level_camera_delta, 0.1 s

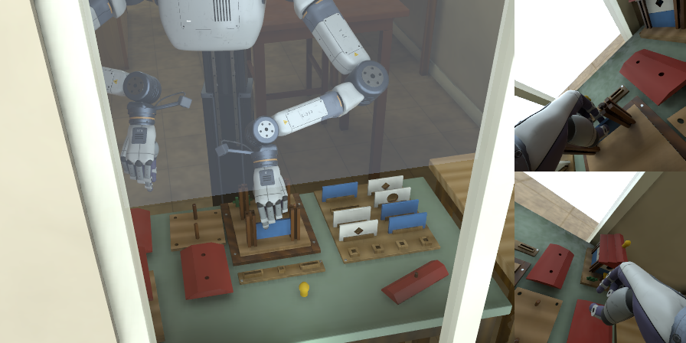R -287 865 1203, 0 100 0, -7 0 -100, 11, tips 15 28 125, 15 65 125, 6 43 74, -10 40 66, -21 39 59. L -17 987 1188, 5 100 -4, -8 4 100, 0, tips 18 -41 124, 17 -58 124, 6 -44 74, -10 -40 66, -22 -39 59. Base. Camera 1066, -2 57 82, 100 4 0

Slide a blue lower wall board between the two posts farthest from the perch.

R500500500500500500499t500500500i500500500m500500500r500500500l500500499 L500513500500500500500t501495498i501504499m500500500r500500500l501500500 B500500500
